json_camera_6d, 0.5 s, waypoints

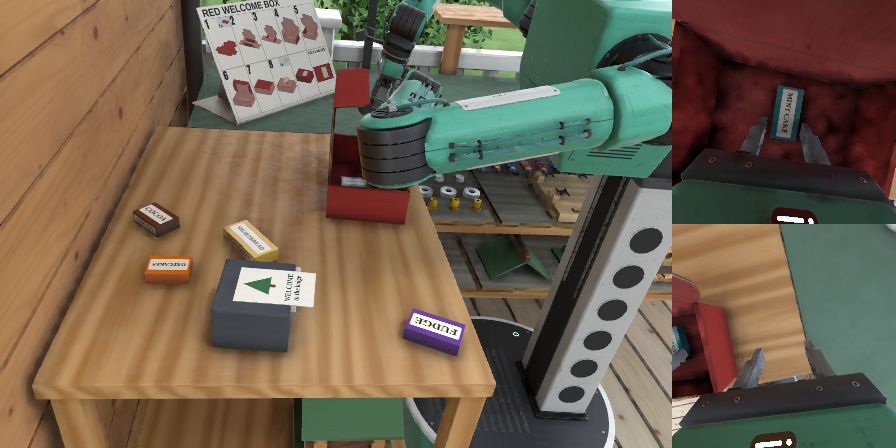R 95 -299 1367, -34 79 52, 0 -55 83, 60. L 76 -103 1194, -43 75 50, 0 -55 84, 49. Base. Camera 605, 8 -83 -55
{"right": {"position": [0.095, -0.299, 1.367], "rotation": [-0.941, -0.284, -0.184, 0.003, -0.550, 0.835], "gripper": 0.060}, "left": {"position": [0.076, -0.103, 1.194], "rotation": [-0.904, -0.358, -0.232, 0.003, -0.550, 0.835], "gripper": 0.049}, "base": [0.000, 0.000, 0.000]}

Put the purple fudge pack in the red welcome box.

{"right": {"position": [0.095, -0.299, 1.367], "rotation": [-0.941, -0.285, -0.184, 0.003, -0.550, 0.835], "gripper": 0.060}, "left": {"position": [0.116, -0.127, 1.089], "rotation": [-0.926, -0.315, -0.207, 0.002, -0.552, 0.834], "gripper": 0.049}, "base": [0.000, 0.000, 0.000]}
